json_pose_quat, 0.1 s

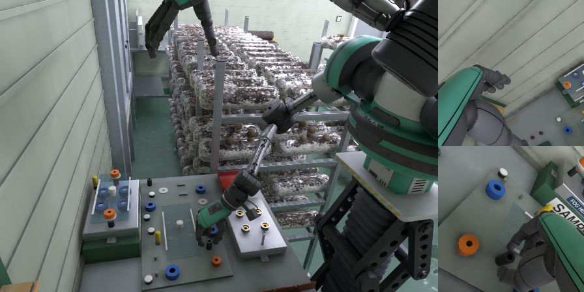R 451 -93 34, 1 1 -100, 100 4 1, 15, tips 15 26 125, 15 68 126, 6 44 75, -10 40 66, -21 39 60. L 533 -51 604, 0 0 -100, -100 0 0, 96, tips 15 12 123, 21 -106 124, 4 -106 125, -13 -107 122, -28 -104 102. Base. Camera 604 525 720, -22 -85 -48, -97 22 6
{"right": {"position": [0.451, -0.093, 0.034], "rotation": [0.001, 0.692, 0.722, 0.005], "gripper": 0.015, "thumb": [0.015, 0.026, 0.125], "index": [0.015, 0.068, 0.126], "middle": [0.006, 0.044, 0.075], "ring": [-0.010, 0.040, 0.066], "little": [-0.021, 0.039, 0.060]}, "left": {"position": [0.533, -0.051, 0.604], "rotation": [0.000, 0.707, -0.707, -0.002], "gripper": 0.096, "thumb": [0.015, 0.012, 0.123], "index": [0.021, -0.106, 0.124], "middle": [0.004, -0.106, 0.125], "ring": [-0.013, -0.107, 0.122], "little": [-0.028, -0.104, 0.102]}, "base": [0.000, 0.000, 0.000]}

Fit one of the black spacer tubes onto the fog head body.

{"right": {"gripper": 0.006, "thumb": [0.015, 0.032, 0.125], "index": [0.015, 0.061, 0.126], "middle": [0.006, 0.044, 0.074], "ring": [-0.010, 0.041, 0.066]}, "left": {"position": [0.533, -0.051, 0.605]}}
